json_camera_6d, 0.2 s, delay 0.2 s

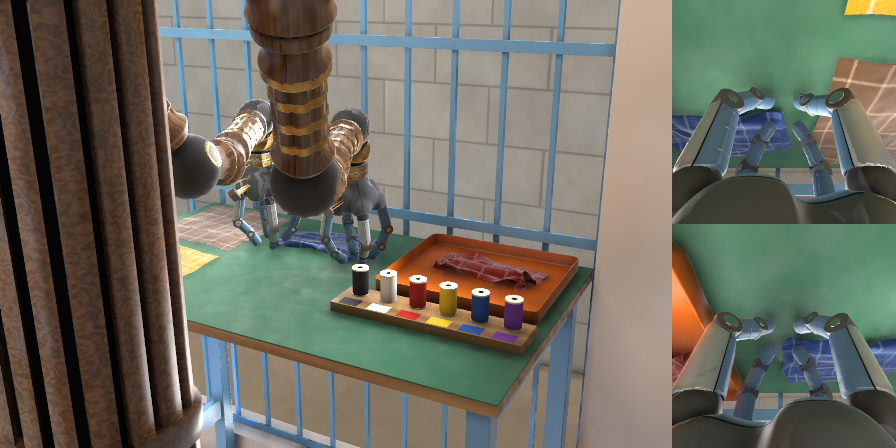R 46 64 1672, 6 91 40, -25 -37 89, 45, tips 0 -32 179, 32 1 179, 0 32 179, -32 0 179. L -152 28 1786, 7 91 40, -97 16 -20, 45, tips 0 32 179, 33 0 179, 0 -33 179, -33 0 179. Base. Camera 618, -2 -94 -33
{"right": {"position": [0.046, 0.064, 1.672], "rotation": [-0.967, 0.155, -0.201, -0.246, -0.373, 0.895], "gripper": 0.045, "thumb": [0.000, -0.032, 0.179], "index": [0.032, 0.001, 0.179], "middle": [0.000, 0.032, 0.179], "ring": [-0.032, 0.000, 0.179]}, "left": {"position": [-0.152, 0.028, 1.786], "rotation": [0.247, 0.376, -0.893, -0.967, 0.161, -0.199], "gripper": 0.045, "thumb": [0.000, 0.032, 0.179], "index": [0.033, 0.000, 0.179], "middle": [0.000, -0.033, 0.179], "ring": [-0.033, 0.000, 0.179]}, "base": [0.000, 0.000, 0.000]}

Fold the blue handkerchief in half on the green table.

{"right": {"position": [0.048, 0.047, 1.676], "rotation": [-0.967, 0.150, -0.204, -0.246, -0.362, 0.899], "gripper": 0.045, "thumb": [0.000, -0.032, 0.179], "index": [0.033, 0.000, 0.179], "middle": [0.000, 0.033, 0.179], "ring": [-0.033, -0.001, 0.178]}, "left": {"position": [-0.145, 0.012, 1.787], "rotation": [0.246, 0.366, -0.898, -0.967, 0.156, -0.202], "gripper": 0.045, "thumb": [0.000, 0.032, 0.179], "index": [0.032, 0.000, 0.179], "middle": [0.000, -0.033, 0.179], "ring": [-0.033, 0.000, 0.179]}, "base": [0.000, 0.000, 0.000]}
